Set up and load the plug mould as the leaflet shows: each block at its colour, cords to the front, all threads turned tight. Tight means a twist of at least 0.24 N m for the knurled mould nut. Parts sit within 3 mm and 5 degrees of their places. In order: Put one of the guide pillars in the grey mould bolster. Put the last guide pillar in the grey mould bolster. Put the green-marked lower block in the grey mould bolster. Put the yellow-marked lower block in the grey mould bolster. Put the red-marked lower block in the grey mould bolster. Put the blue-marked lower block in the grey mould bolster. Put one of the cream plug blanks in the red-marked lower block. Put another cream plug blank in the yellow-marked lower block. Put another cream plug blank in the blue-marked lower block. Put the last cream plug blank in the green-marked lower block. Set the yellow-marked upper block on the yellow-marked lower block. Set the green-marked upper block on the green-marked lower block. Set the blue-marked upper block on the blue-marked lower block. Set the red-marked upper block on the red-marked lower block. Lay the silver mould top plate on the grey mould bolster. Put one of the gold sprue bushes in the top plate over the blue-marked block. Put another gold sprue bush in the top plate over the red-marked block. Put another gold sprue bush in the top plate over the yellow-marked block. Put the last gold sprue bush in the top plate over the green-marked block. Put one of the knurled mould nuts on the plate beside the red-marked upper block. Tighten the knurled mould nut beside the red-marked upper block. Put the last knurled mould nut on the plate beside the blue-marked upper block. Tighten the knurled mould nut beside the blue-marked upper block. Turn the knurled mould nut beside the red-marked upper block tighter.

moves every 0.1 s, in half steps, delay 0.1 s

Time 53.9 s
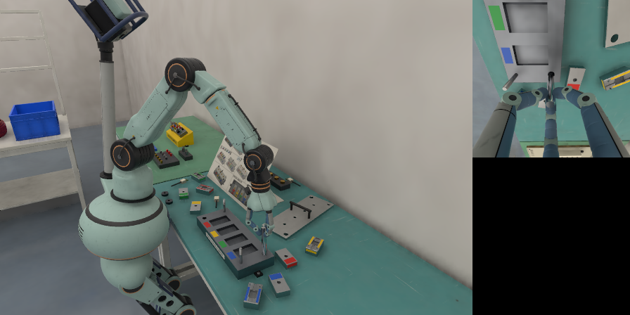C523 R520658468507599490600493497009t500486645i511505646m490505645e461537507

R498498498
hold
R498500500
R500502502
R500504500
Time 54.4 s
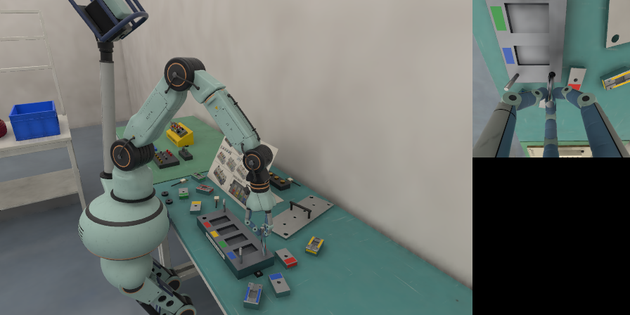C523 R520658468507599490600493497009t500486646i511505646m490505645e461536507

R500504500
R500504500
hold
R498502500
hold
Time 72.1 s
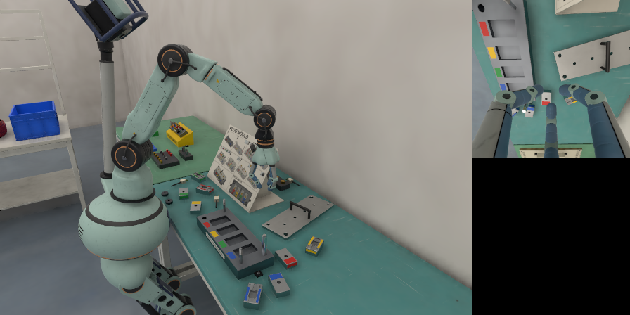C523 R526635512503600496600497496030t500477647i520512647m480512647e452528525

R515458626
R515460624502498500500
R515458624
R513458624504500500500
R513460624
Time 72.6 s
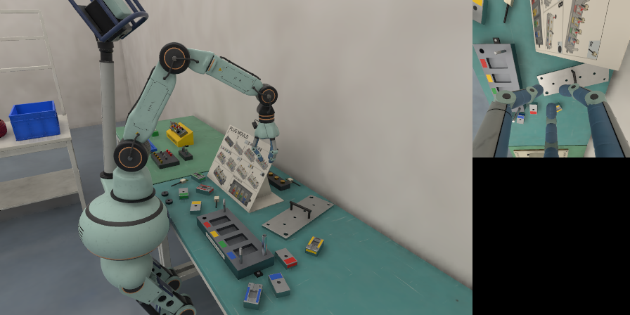C523 R530623547503600497600497496030t500477647i520512647m480512647e449527536

R515462626
R514468628
R510482630
R503496622
R501506600504500498500
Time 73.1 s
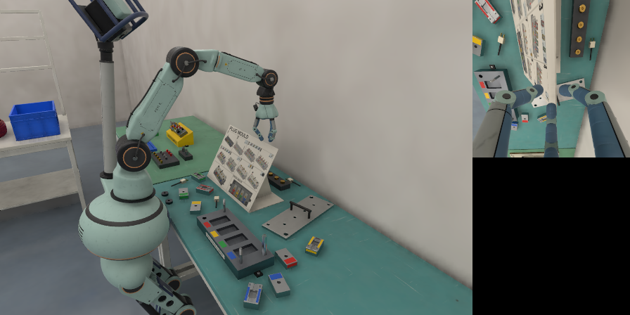C523 R533615582503600498600497496030t500477647i520512647m480512647e453531547

R500510572
R499510546
R497510534
R495518552
R494530580
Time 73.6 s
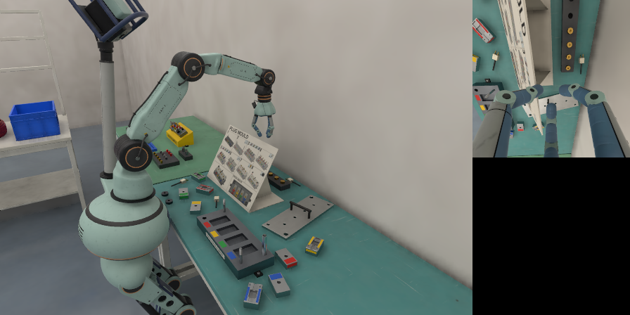C523 R532618599504600499600496496030t500477647i520512647m480512647e456536555

R491544602
R487554612
R483562613502498500500
R481568613504498500500
R481570611504500498500
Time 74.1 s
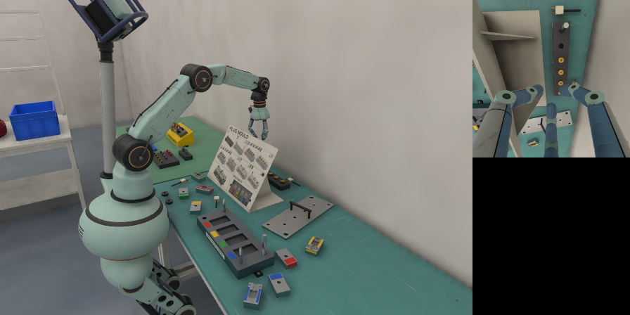C523 R528632627503600499600497497030t500477647i520512647m480512647e461549571

R479572609504500498500
R481572599
R484570586504498498500
R492558556
R497542526
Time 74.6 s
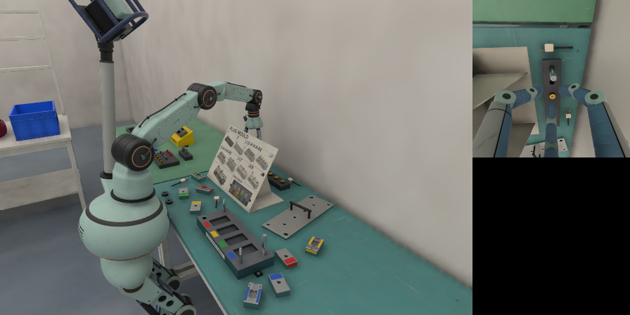C523 R523651654504600501600496497030t500477647i520512647m480512647e464571588

R500522508
R500508502502500500500
R500500500
hold
hold
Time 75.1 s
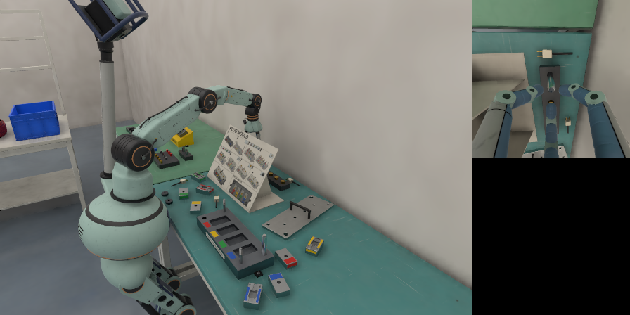C523 R523655656504600502600496497030t500477647i520512647m480512647e464576590

hold
R502510500
R502524500
R502542500
R502552502
R502546500
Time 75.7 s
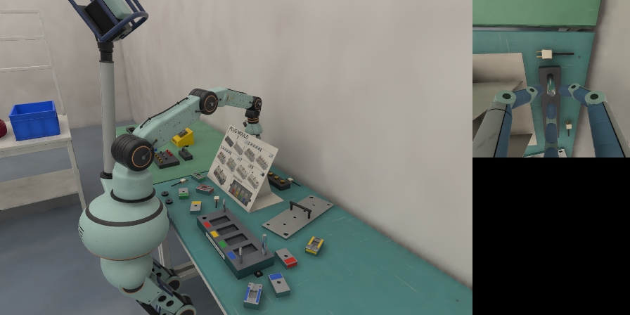C523 R523660656504600502600496497030t500477647i520512647m480512647e465578591

R500530500
R500514500502502498500
hold
R500498500500500500500
Rt500506500i496497500m504497500
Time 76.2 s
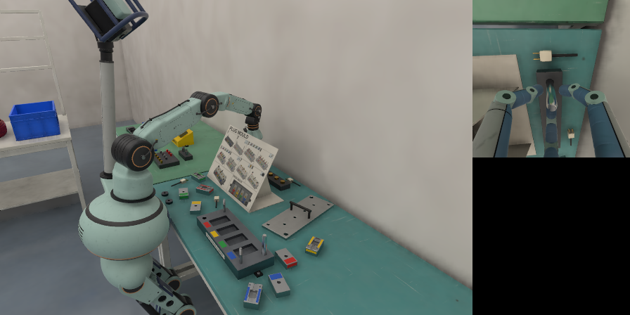C523 R523668656505600503600495496030t500477647i520512647m480512647e465581591

hold
Rt500506500i496497500m504497500
Rt500506500i496498500m505497500
Rt500506500i496498500
Rt500506500i495498500m505498500
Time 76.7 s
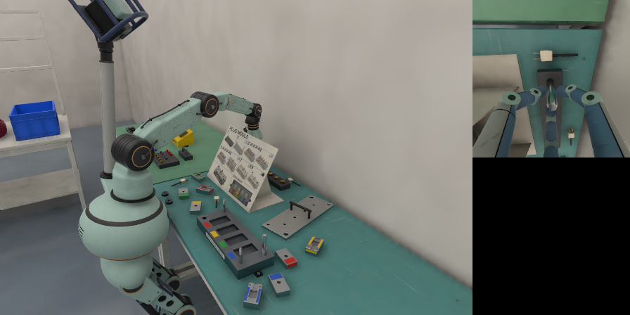C523 R523667656504600502600496497018t500484647i516509647m485509647e465581591

Rt500506500i495498500m505497500
Rt500505497i495497497m506497497
Rt500512493i485491490m515491490
Rt500519488i476486483m524486482
Rt500521487i474485481m526485480
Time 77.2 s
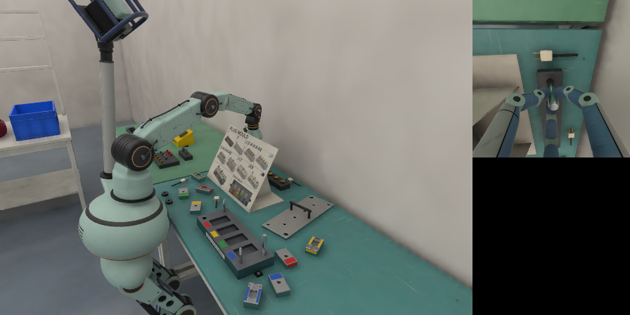C523 R523668656504600502600496497010t500489646i512507646m488507647e465581591

Rt500520488
Ri475486482
Rt500519488
hold
R500496500
R500484500
R500464500
R498436496
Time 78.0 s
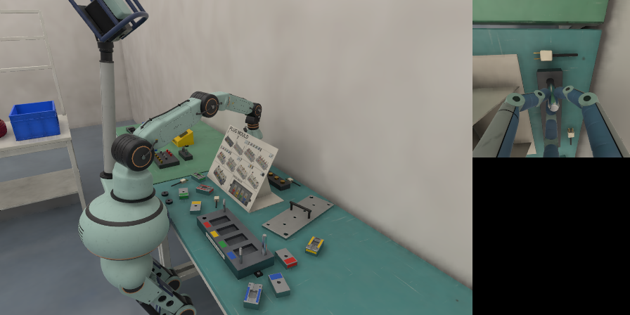C523 R523666656504600502600496497009t500490646i512507646m488507646e465581591

R496410486
R491398468
R487392450
R482388442
R482388442
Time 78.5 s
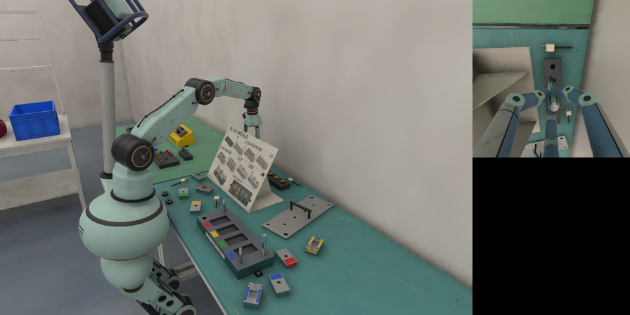C523 R522643650505600503600495497009t500490646i512507646m488507646e461563585

R482386442
R484390442
R484392442
R480398445i474487482
R469418447
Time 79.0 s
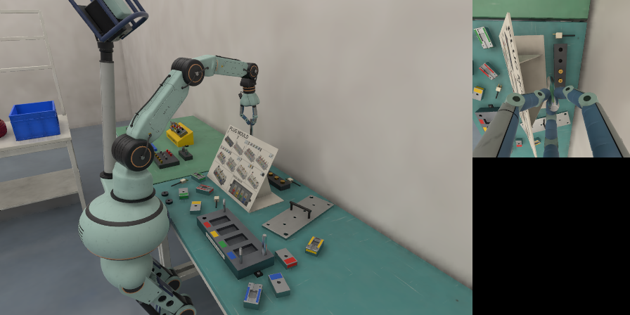C523 R517612634505600503600495497009t500490646i512507646m488507646e453542571

R459440447
R457476447
R460510445
R460542433
R456562419
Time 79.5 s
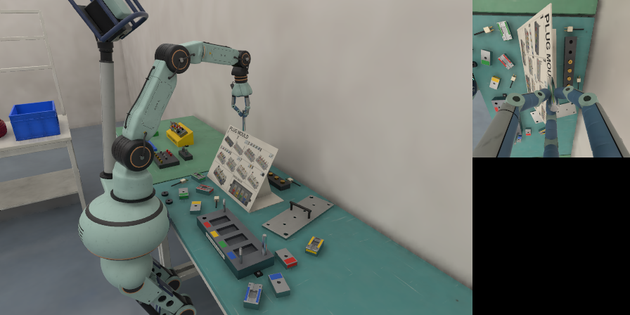C523 R507601619505600503600495497009t500490646i512507646m488507646e441529558

R454568413
R451570409
R449570409
R452568411
R452570411
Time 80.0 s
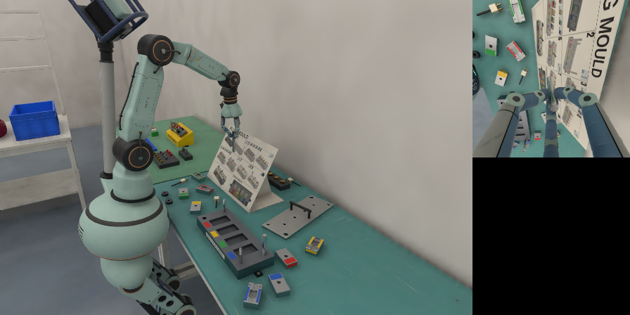C523 R494620595505600503600495497009t500490646i512507646m488507646e430520544

R452570411
R450570411
R452570411
R458564423t500518489i474487481
R466558441
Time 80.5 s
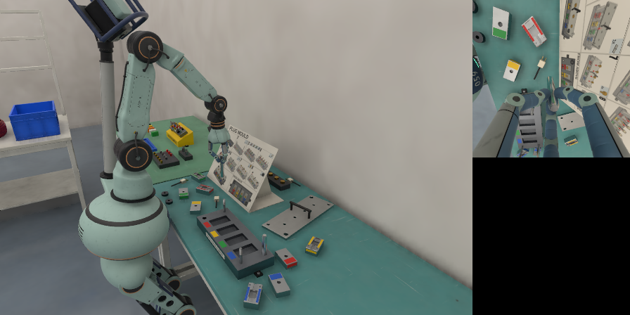C523 R481640571505600503600495496009t500490646i512507646m488507646e423517537

R481548467
R492538486
R498518498
R500504500
Rm527486481
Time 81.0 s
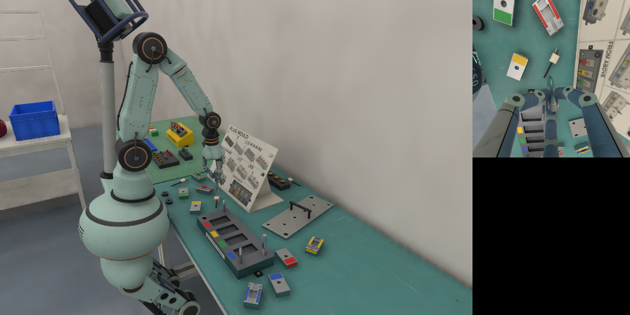C523 R476652562504600503600496496009t500490646i512507646m488507646e427518538

hold
hold
B496496500
B489489500
B482482500
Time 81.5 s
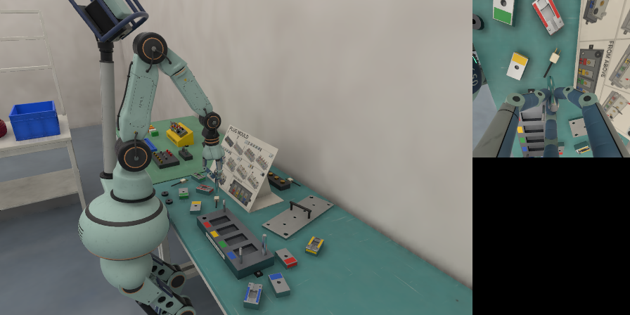C523 R476652561505600502600496496009t500490646i512507646m488507646e427518537

R498498494 B476476500
B471471500
B469468500
B468467500
B469469500
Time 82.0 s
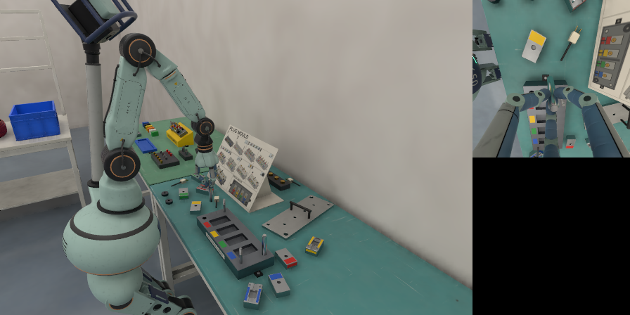C523 R470652541505600502600495496009t500490646i512507646m488507646e422519519

B472472500
B477477500
B483483500
B490490500
hold
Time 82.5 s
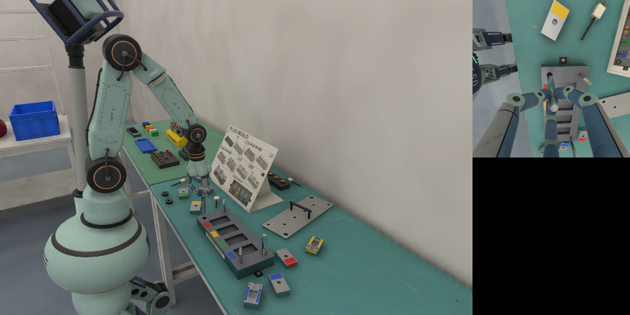C523 R465652523505600503600495496009t500490646i512507646m488507646e416519500

hold
R502506506 B500500500
R502512504
R502520502t500517490m527487480
R502524506
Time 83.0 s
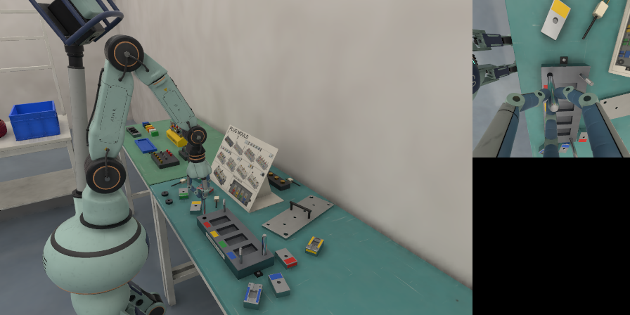C523 R465655523505600503600495496009t500490646i512507646m488507646e419520500

R502516506
hold
hold
hold
R500500500
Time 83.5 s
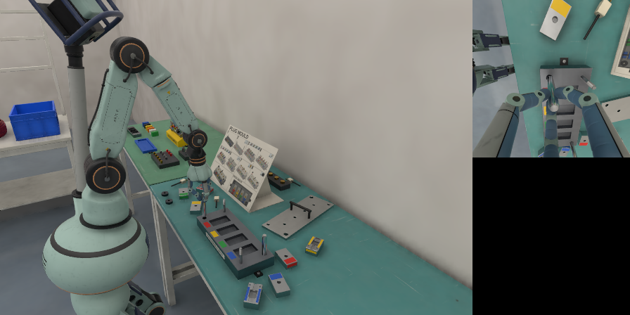C523 R465657524505600502600495496009t500490646i512507646m488507646e421520501

hold
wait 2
R498500500
R498502498500500498500
R498506496
R498508498500500498500
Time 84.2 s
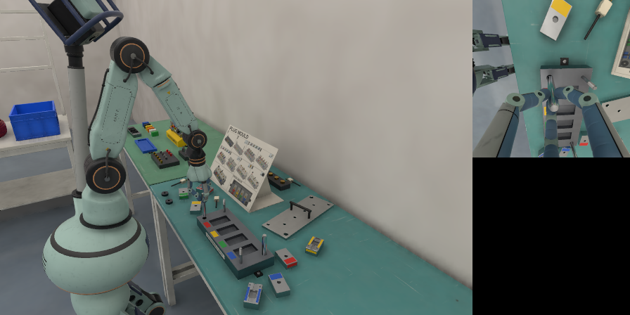C523 R465657524505600502600495496009t500490646i512507646m488507646e421520501

R498508498
R498508500
R500510500
R500510500
R500508500
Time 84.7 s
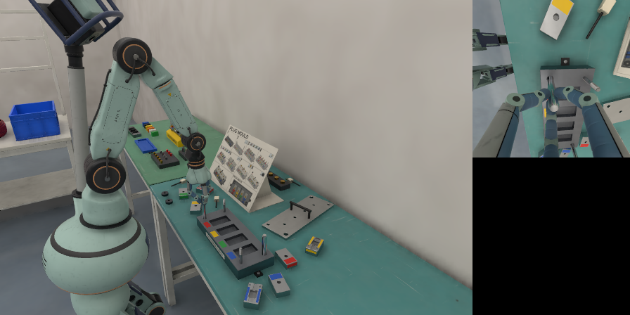C523 R465660523506600502600494496009t500490646i512507646m488507646e423521502

R500508500
R500508500
R500508500i473488481
R500510500
R500510500
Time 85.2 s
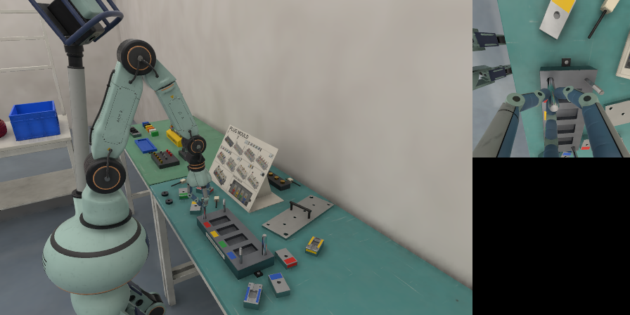C523 R465663523506600502600494496009t500490646i512507646m488507646e426523504

R500508500
R500508500
R500510500
R500510500
R500506500
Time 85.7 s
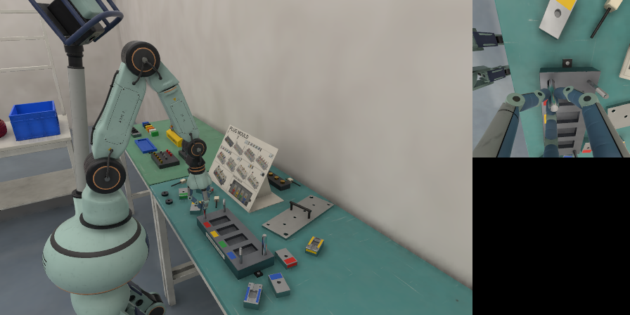C523 R465665523506600502600494496009t500490646i512507646m488507646e428524505

R500500500
hold
R500500500
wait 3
Rt500516491i474488482m527487481
Rt500508496i487494493m514494492
Rt500499500i500500501m500500501
Rt500498500i502501500m498501500
Rt500496500i503502500m497502500
Rt500491500i506504499m494504499
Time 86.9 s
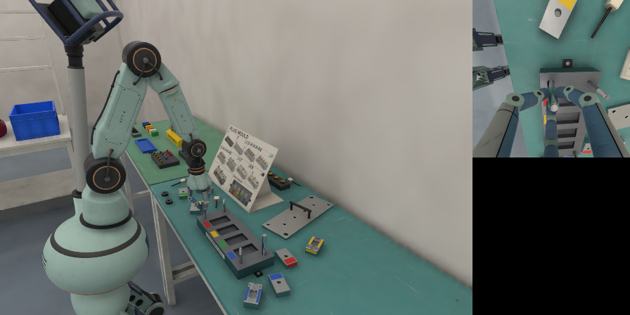C523 R465666523506600502600494496014t500488646i514508647m486508647e428524505

Rt500491500i507504499m494504499
Ri504502500m496502500
Ri501500501m499500501
hold
hold
hold
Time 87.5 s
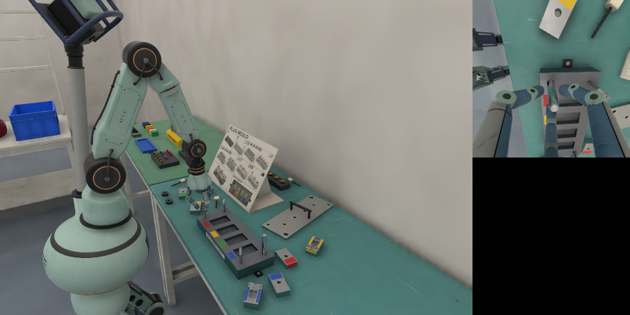C523 R465666523506600502600494496027t500478646i519511647m481511647e428524505

R500498500
R500484500
R500466500t500494501i505503500m495503500
R500448500t500482501i516509500m484509500
R498440506t500476501i521512500m479513500
R495460530498494500500t500481500
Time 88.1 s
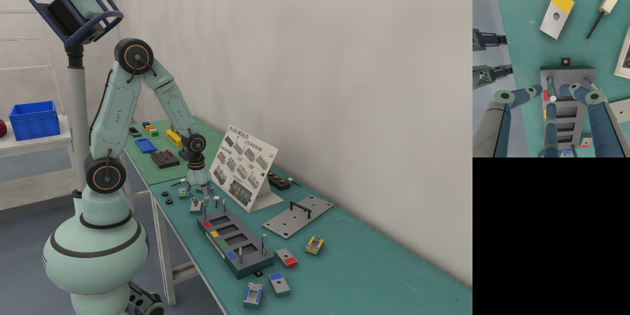C523 R465659523506600502600494496038t500472647i523513647m477513647e422521502

R492484562498488502500t500490499m490506499
R491504594498482502500
R485514618498476502500
R484522628498474502500
R484524628500476502500
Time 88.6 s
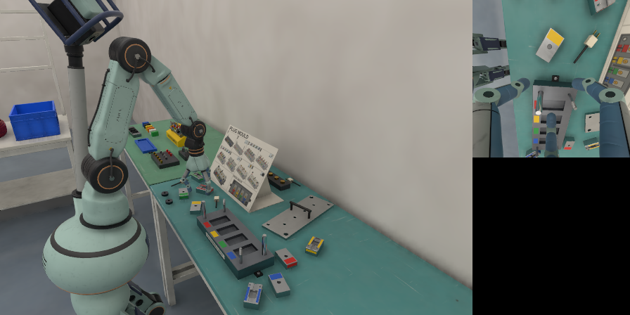C523 R462655543505600501599495510077t500453646i540523647m460523646e421522508

R482522629500476504500
R482522631500474504500
R484524631502474502500
R484524631502474502500
R482524631500474502500
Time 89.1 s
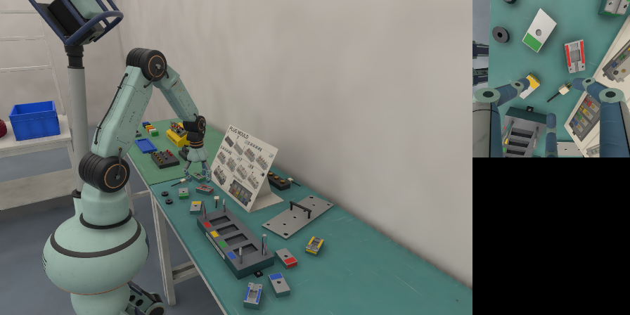C523 R457661578503600500594497533077t500453646i540523647m460524646e426532529

R484524629500474502500
R484524631502474502500
R484524628502476502500
R485528620502478502500
R487532608502478502500
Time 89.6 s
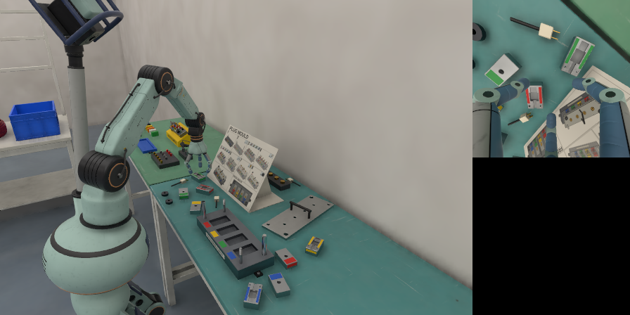C523 R452667613501600499584499555077t500453646i540523647m460524646e427549550

R492534572502486502500
R497534536502494502500
R498520512502496500500
R500506502
hold
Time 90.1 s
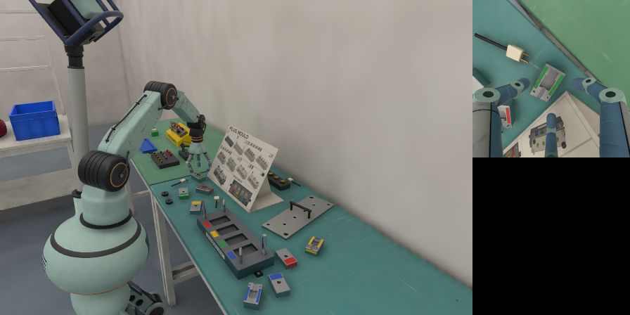C523 R450674630500600499577501564077t500453646i540523647m460524646e427564561

hold
hold
R500510500
R500520500500502500500
R500534500
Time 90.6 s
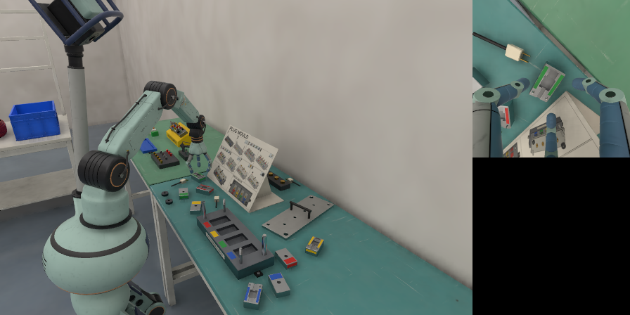C523 R450675630500600500577500564077t500453646i540523647m460524646e427564562

R498542500
R498538498
R500524500
R500512500
hold
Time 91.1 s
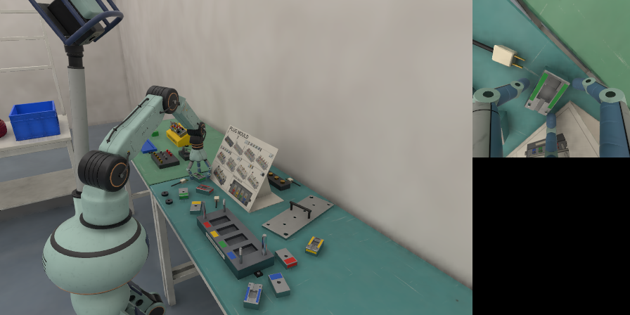C523 R450684630500600500577500563077t500453646i540523647m460524646e428569564

hold
Rt500506500i495497500m505497500
Rt500512500i490494500m510494500
Rt500512500i489494500m510494500
Rt500512500i489494500m510494500
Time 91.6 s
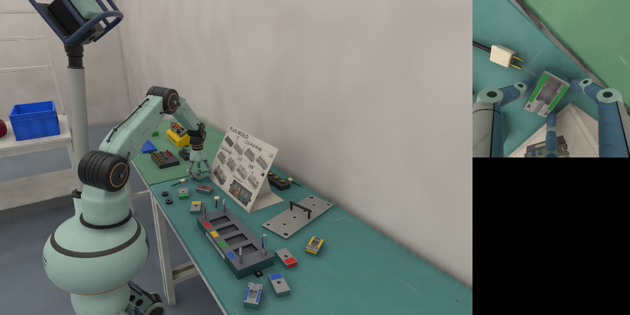C523 R450685630500600500577500563063t500461647i534520647m465520647e428569564

Rt500499500i500500499m510494500
Rm510493500
Rt500507498i493494498m504495498
Rt500518495i480488493m514490493
Rt500528491i471482487m523485487
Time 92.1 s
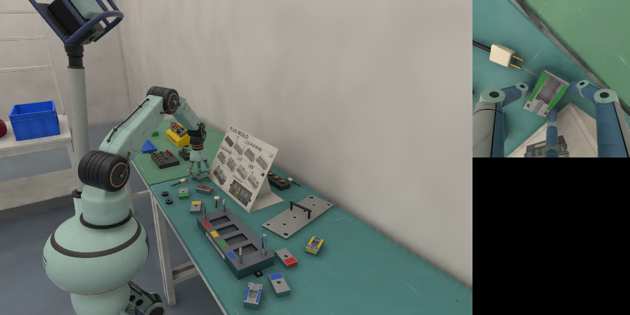C523 R450685630500600500577500563053t500461647i529518646m474517647e428569564

Rt500529489i475482486m525483485
Rt500530488i484481490m518482488
Rt500529490i493481494m508482493
R500498500502500500500i495481495m504481495
Rt500529489i496480494m503480495
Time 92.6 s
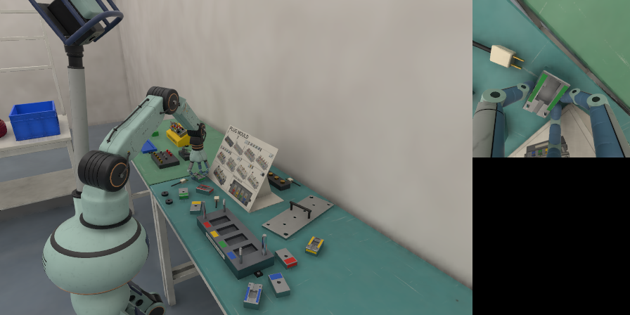C523 R450685630500600500577500563036t500463647i512516642m488516641e428569564

R500500500500500500500
R500500500t500530489i496479494m502480495
hold
R500496500i498478494m501479495
R500484500
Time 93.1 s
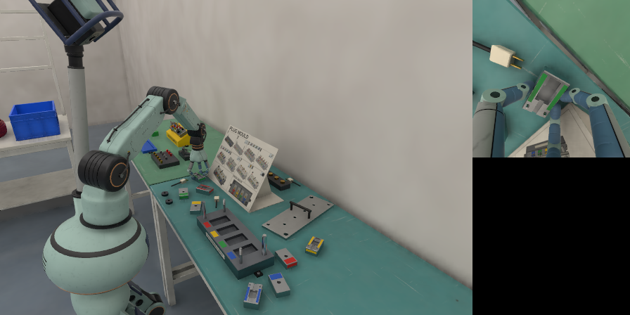C523 R450685630500600500577500563036t500462647i513516643m488515642e428569564

R500462500i500478494m500479495
R500426500t500531488m499479495
R502396494500502500500i501478495m498479496
R507392474500508500500
R517406450500518500500i502478495
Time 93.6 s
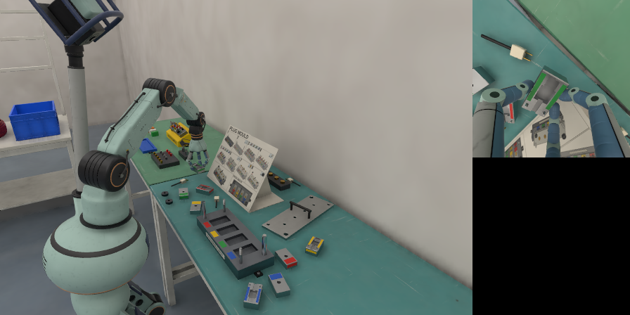C523 R450665628500600501579499561036t500460647i513514643m487514643e426557557

R528434417498530502500
R535464391498538502500
R541484381500540500500
R541494379498542500500
R539496377498544502500
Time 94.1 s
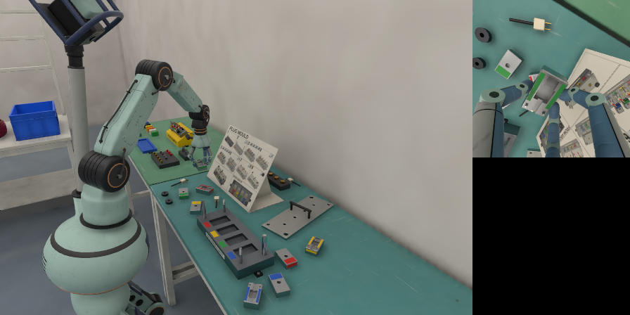C523 R459656603500600501594499535035t500460647i514513643m488513643e428542542

R539496381498542502500
R541496379498542500500t500533487i503479495
R539498379498542500500
R539498377498542500500
R541496379498542500500t500532489i485486489m512487490
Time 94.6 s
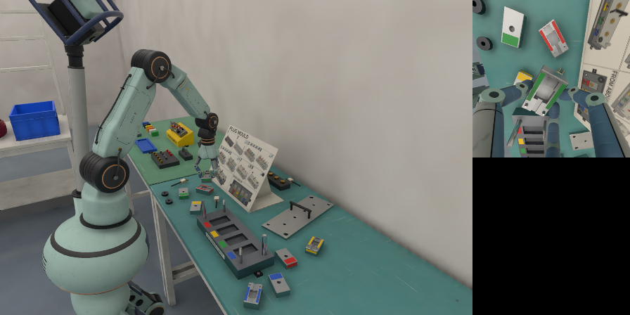C523 R470656570500600501600500495036t500460647i514513643m488513643e430532524

R541496381498542500500
R541496381498542500500
R539496381498542500500
R541496379498542500500i492484492m508485492
R541498381498542500500
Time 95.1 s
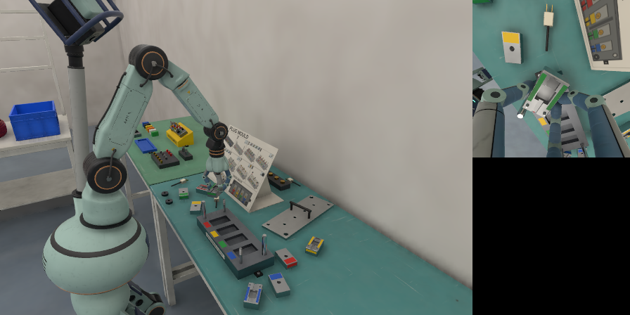C523 R482656533500600501588500453033t500462647i509515641m491515641e432526507

R541498377498542500500
R541496379498542500500
R541498379498542500500i493483493m508484493
R541508383498542500500
R539520387498540500500
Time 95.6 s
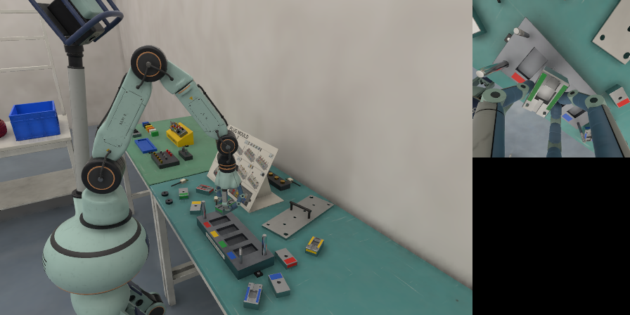C523 R492657503500600501565501424033t500461647i509515641m491515641e436526498

R532548409498532500500
R522568439498520498500i493482492m507483492
R513562470498510500500
R506542488500504500500
R502518498
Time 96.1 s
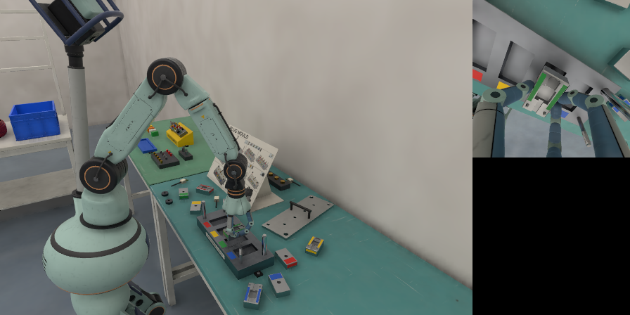C523 R498671485499600500547501412033t500461647i509515641m491515641e450535490

R500504500i494481492
hold
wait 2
R500498502502500502500
R502500502506498506500i495481493m506483493
R504504502506498508500
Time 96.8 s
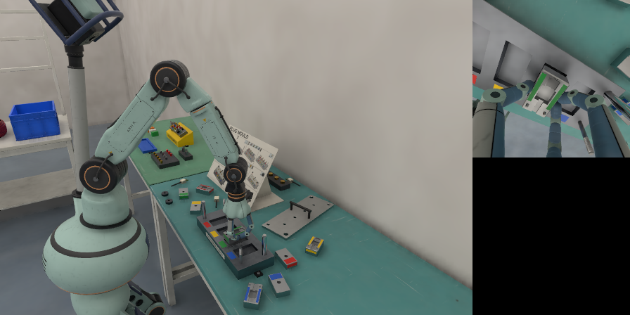C523 R498673485499600501547501412033t500461647i509515641m491515641e452537490

R504506500
R502506500
R498504500
R498504500
R500506500
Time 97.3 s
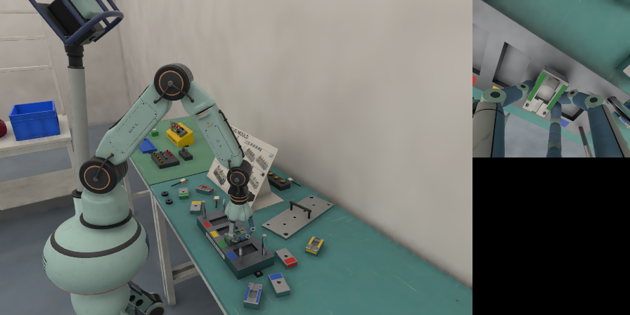C523 R499675486496600503548505412033t500461647i509515641m491515641e455539489

R500508500t500531488i496481494m505482493
R500506500
R500502500
hold
hold
